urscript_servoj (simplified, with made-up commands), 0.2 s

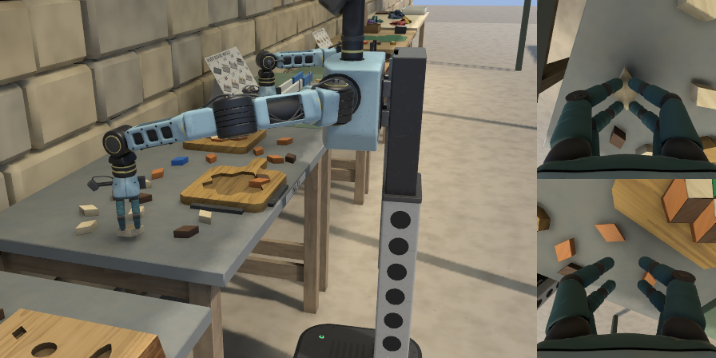R joints 80 88 -80 116 -90 90 -88, 393 -388 115, 0 0 -100, 44 -90 0, 31, tips 18 -23 131, 19 24 131, -19 24 131, -19 -24 131. L joints 94 48 -113 59 -77 75 -55, 571 409 45, 0 0 -100, 45 -89 0, 6, tips 19 10 130, 19 -12 129, -19 -12 130, -19 11 130. Torso joints 710. Base. Camera -93 1655 672, 22 -91 -35, -97 -23 -1
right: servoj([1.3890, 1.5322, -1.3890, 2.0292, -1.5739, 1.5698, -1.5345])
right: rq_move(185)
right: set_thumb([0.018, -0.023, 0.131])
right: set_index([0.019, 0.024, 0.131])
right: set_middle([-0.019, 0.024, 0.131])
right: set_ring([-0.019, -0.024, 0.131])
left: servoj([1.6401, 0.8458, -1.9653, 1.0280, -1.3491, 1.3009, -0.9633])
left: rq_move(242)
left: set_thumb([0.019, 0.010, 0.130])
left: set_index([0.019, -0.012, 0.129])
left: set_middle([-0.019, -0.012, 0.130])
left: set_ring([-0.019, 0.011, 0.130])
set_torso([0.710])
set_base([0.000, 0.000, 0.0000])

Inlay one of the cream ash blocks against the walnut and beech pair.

right: servoj([1.3892, 1.5340, -1.3889, 2.0309, -1.5738, 1.5692, -1.5346])
right: rq_move(184)
right: set_thumb([0.018, -0.024, 0.131])
left: servoj([1.7359, 0.9032, -1.9663, 1.2044, -1.3774, 1.3606, -0.7587])
left: rq_move(255)
left: set_thumb([0.018, 0.004, 0.128])
left: set_index([0.019, -0.003, 0.126])
left: set_middle([-0.019, -0.002, 0.126])
left: set_ring([-0.019, 0.001, 0.126])
